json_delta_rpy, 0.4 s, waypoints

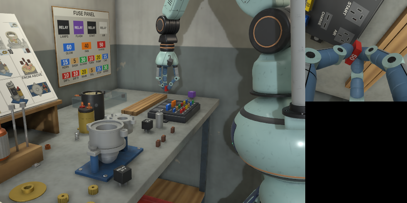R 391 -216 95, 1 0 -100, 100 1 1, 2, tips 0 -12 145, 3 6 145, -7 6 143. Base. Camera -36 836 329, 41 -88 -26, -91 -42 0

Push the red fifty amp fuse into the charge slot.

{"arm": {"position": {"x": -53.2, "y": -4.4, "z": -17.5}, "rotation": {"roll": -0.2, "pitch": 0.0, "yaw": -0.1}, "grip": 0.31, "thumb": {"thumb_x": 0.0, "thumb_y": 31.9, "thumb_z": -23.9}, "index": {"index_x": -35.4, "index_y": -24.7, "index_z": -44.3}, "middle": {"middle_x": 34.3, "middle_y": -22.1, "middle_z": -37.8}}, "base": {"forward": 0.1, "left": 0.1, "turn_left": 0.0}}
